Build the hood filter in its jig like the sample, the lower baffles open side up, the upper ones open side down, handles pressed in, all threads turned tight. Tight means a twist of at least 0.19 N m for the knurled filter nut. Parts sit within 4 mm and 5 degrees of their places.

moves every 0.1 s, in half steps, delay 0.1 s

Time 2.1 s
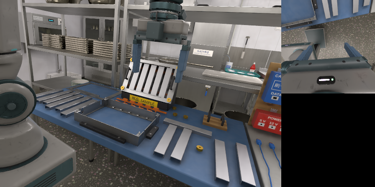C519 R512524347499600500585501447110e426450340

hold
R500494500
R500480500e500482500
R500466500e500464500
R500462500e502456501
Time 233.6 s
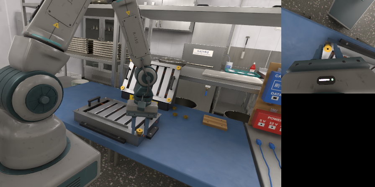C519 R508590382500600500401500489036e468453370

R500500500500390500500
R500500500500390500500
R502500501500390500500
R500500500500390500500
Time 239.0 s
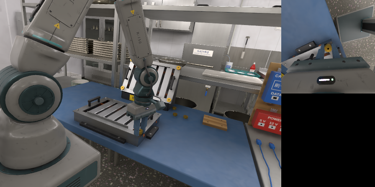C519 R508590382500600500421500439023e470452367

R497502501502602501500
R497502501502602501500
R497502501502596501500
R497502501500586500500
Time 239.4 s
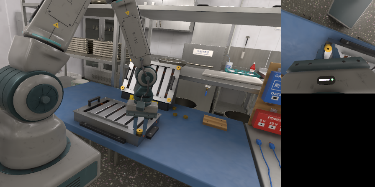C519 R508590382500600500401500512023e466454372

R500502500500582500500e491506520
R500502500500578500500
R500502500500548500500
R500502500500518500500
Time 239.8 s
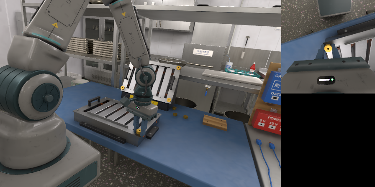C519 R508590382501600500427501568023e463455377

hold
hold
R500502500500500500513
hold
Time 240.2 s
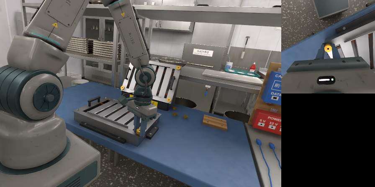C519 R508590382501600500432501574023e463455378

hold
hold
hold
hold
R498478499
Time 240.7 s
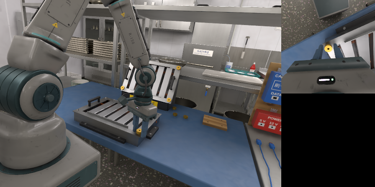C519 R508590382501600500433501574036e463455378

R501452503500498500500
R510428511500486500500
R525424524500468500500
R547452546500442500500
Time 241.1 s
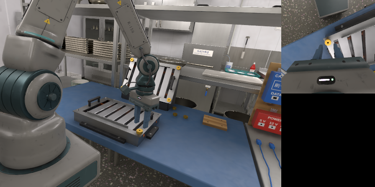C519 R509578384501600500427500569036e457451373

R566486565498418499506
R576506575497406501500
R576508575500402500500
R575508574500404500500
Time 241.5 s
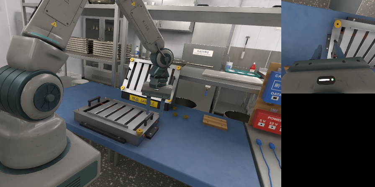C519 R524575398500600499401500514042e462454376

R576510575500404500500
R575512577501404498500
R576510575501404498500
R575508574501404498500
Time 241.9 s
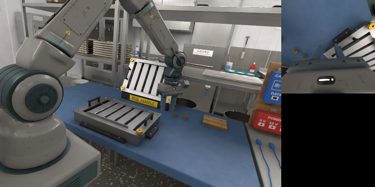C519 R540577414500600500417500444042e475463383

R574510576500404500500
R575510574500404500500
R576510575501404498500
R576510575501406498500
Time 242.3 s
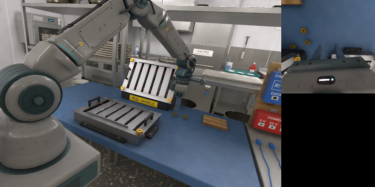C519 R556579431500600500475500403042e490476387

R573508573500408500500
R563508563501418498500
R551506551503434499500
R537502536501454498500
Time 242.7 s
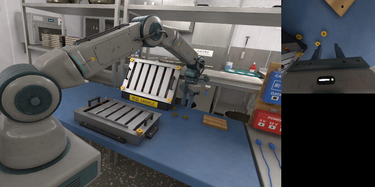C519 R571581445499600500538500408042e504495391

R523502523501472498500
R510500511501486498500
R502498504
hold
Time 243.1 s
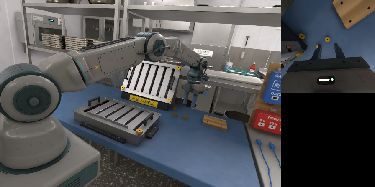C519 R575582449499600500555501417042e509507393

hold
hold
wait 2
R501516503
R501536503
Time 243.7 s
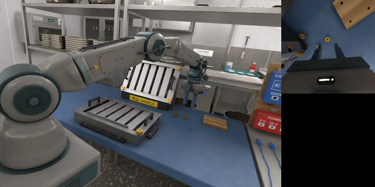C519 R575582449500600501555501417042e508507394

R501558503
R501566503
R501562503
R499552502
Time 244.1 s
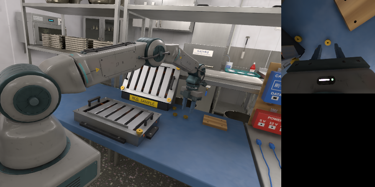C519 R575593450500600500555501416042e510513395

R499536502
R500522500
R500508500
hold
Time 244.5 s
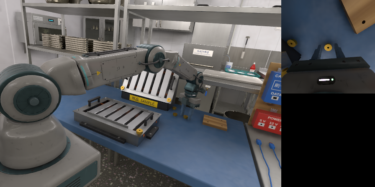C519 R575601450500600500555501416042e510518396

hold
R500500500498500499460
R500500500498500499460
R500500500500500500471
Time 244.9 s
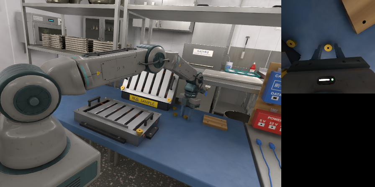C519 R575601450500600500555500416029e510518396

hold
hold
hold
R500478500
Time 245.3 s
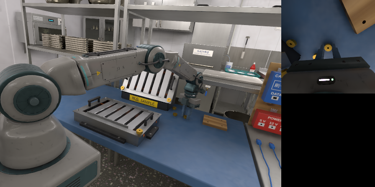C519 R575601450500600500555500416025e510518396

R500450500
R498420499
R492408498500494500500
R467414492500472500500
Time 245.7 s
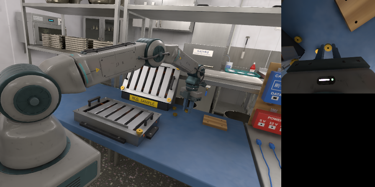C519 R575589450500600500555500417025e509512395

R437434484500448500500
R413464479498430499500
R400490476497420501500
R397504474497416501500
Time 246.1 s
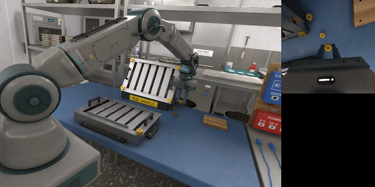C519 R560578447501600500585500447025e502490390

R397504474499416502500
R397504474499416502500
R397504474498414499500
R397504474498414499500
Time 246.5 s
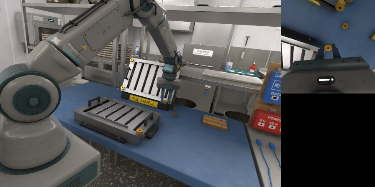C519 R538579441500600500600500508025e494474382

R397502474499416502500
R397504474499416502500
R397504474500416500500
R397502474500416500500
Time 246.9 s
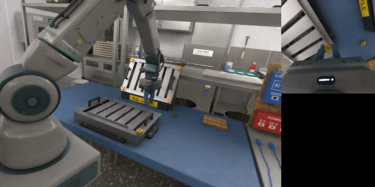C519 R515579435500600500575500566025e487465375

R399502475498416499500
R399504475498416499500
R397504474499414502500
R397502474499414502500
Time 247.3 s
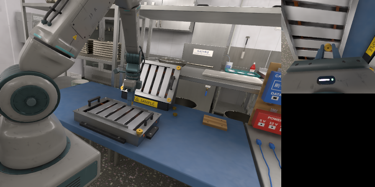C519 R493580429501600500520500598025e480458370

R399502475500416500500
R396504476500416500500
R396504476500416500500
R396504476500416500500
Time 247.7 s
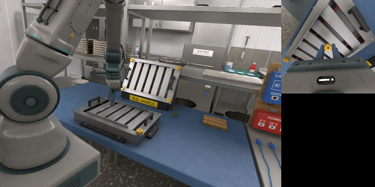C519 R470581424500600500457500590025e475455368

R397504474500416500500
R399504475499418502500
R403502475497420501500
R415502478498430499500
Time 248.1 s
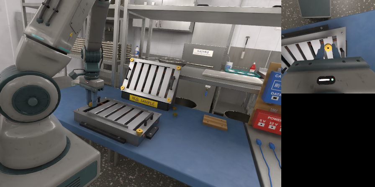C519 R448582418500600500412500547025e470453368

R429502483500444500500
R449502488501460503500
R470502492499476502500
R487500495500490500500
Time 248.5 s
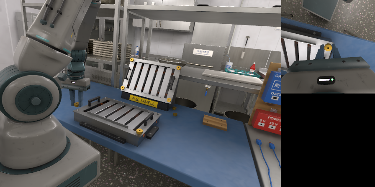C519 R435582415500600500401500510025e467453372

hold
hold
R502500501
R502500501500500500500
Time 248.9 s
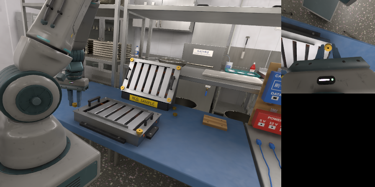C519 R434582414500600500400500508025e467453372

hold
R501500503
R504510514
R508518526
R507522523497500501500
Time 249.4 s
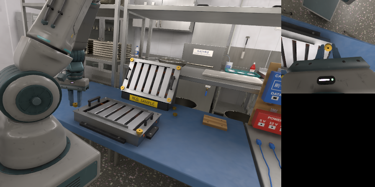C519 R434583416500600500400500508025e467454373

R504520514
R500516504
R500512500
R502508501
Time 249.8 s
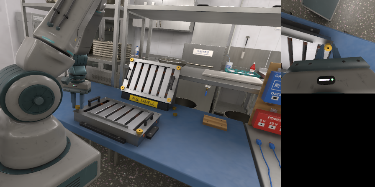C519 R435587419500600499400500508025e469458379

hold
hold
R502502501500544500500
R502502501500590500500
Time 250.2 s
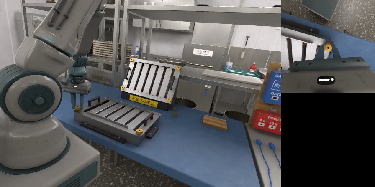C519 R435588419500600499401500511025e469458380

R502502501500608500500
R502500501500610500500
R502500501500612500500
R502500501500612500500
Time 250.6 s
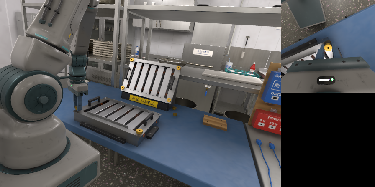C519 R435588419500600499439501579025e461455379

R501500503500610500500
R501500503500610500500
R501500503500610500500
R501500503500610500500
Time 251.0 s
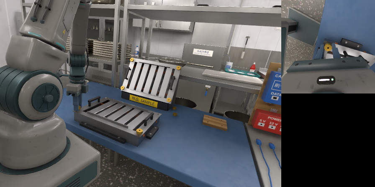C519 R435588419500600499517501599025e453453378

R501500503500610500500
R501500503502610501500
R501500503502608501500
R501500503500610500500
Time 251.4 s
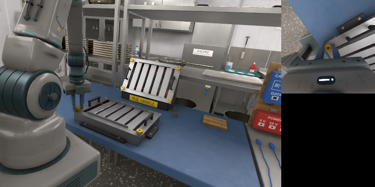C519 R435588419500600500584500555025e446452378

R501500503500610500500
R502500504502610501500
R502500504502610501500
R502500504502610501500
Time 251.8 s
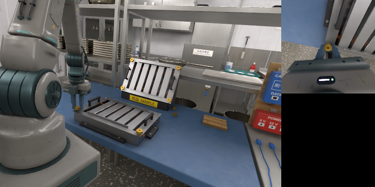C519 R435588419500600500597500476025e440452377

R502502504502610501500
R502502504502610501500
R503502502502610501500
R503502502502610501500
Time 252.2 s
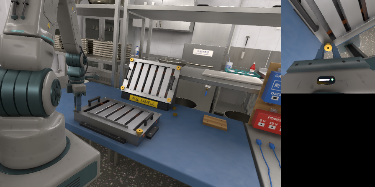C519 R435588419500600499549499413025e433452377

R503502502502610501500
R503502502500610500500
R503502502500610500500
R503502502500610500500
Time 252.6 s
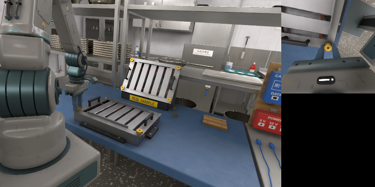C519 R435588419500600499469499405025e427452377

R502502501500608500500
R502502501501610498500
R502502501500610500500
R503502499500610500500
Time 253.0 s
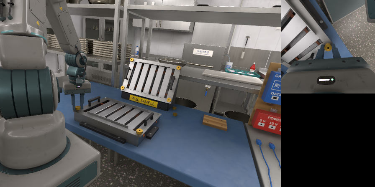C519 R435588419500600499409500458025e419454377

R503502499500610500500
R503502499500602500500e448518502
R503502499501564498500
hold
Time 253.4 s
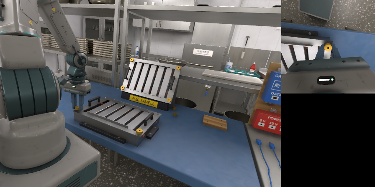C519 R435588419500600499405500532025e411456376

R503502499500504500500
hold
R500500500
hold
hold
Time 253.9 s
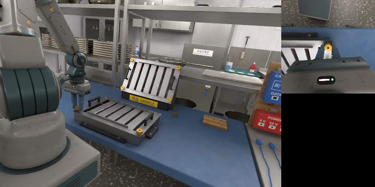C519 R435588419500600500407500536025e408457376

hold
R500500500500498500511
hold
R500500500500498500500
R500500500500466500500
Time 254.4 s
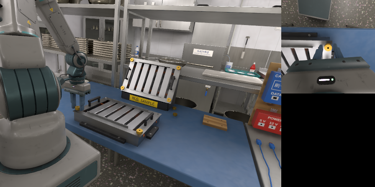C519 R435588419500600500406500535036e408457376

R501502498498424499500
R503500499500400500500
R500500500500396500500
R500500500500396500500
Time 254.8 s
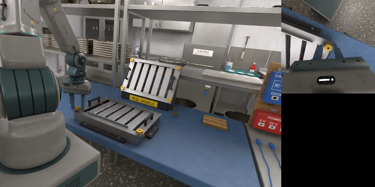C519 R435588419500600499401500489036e414455377

R500500500500396500500
R499498502500396500500
R500498500500396500500
R500500500500396500500
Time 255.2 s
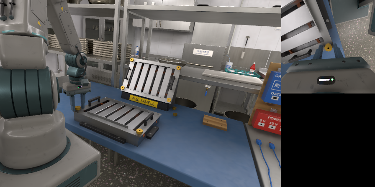C519 R435588419500600500438500422036e421453377

R500500500500396500500
R500500500500396500500
R500500500500398500500
R500500500500398500500
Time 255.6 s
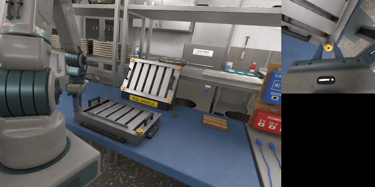C519 R435588419500600500512500401036e428452377

R500500500501396498500
R500500500501396498500
R500500500500396500500
R500500500498396499500
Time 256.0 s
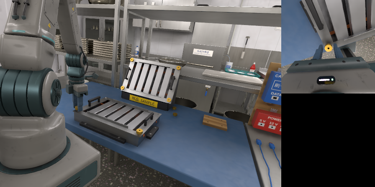C519 R435588419500600501578500438036e434452377

R501498498498396499500
R500500500500396500500
R502500501500398500500
R500500500500398500500
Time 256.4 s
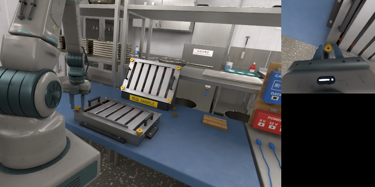C519 R435588419500600500599500512036e441452378

R498500499500396500500
R501500498500396500500
R500500500500396500500
R500500500501396498500
